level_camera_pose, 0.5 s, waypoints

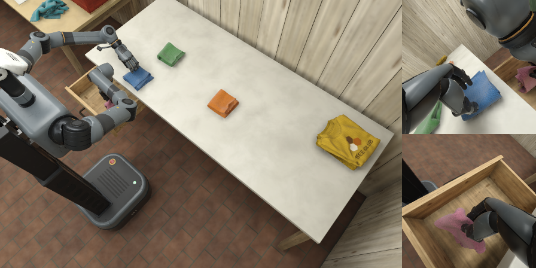R -586 1460 945, 37 87 -33, -84 46 29, 1, tips 26 42 121, 25 63 126, 6 56 124, -13 52 120. L -473 1365 1104, 17 97 -16, -69 24 68, 43, tips 16 -17 124, 26 -77 125, 6 -77 125, -15 -77 121. Base. Camera 2230, -4 90 44, 100 4 0
R354865486537587467416546529001t500500500i500500500m500500500r500500500 L382841526517597484431524568043t500500500i500500500m500500500r500500500 B500500500

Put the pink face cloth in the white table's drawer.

R352866487537587467416546529000t497529484i498474489m500490495 Lm500501500r500501500
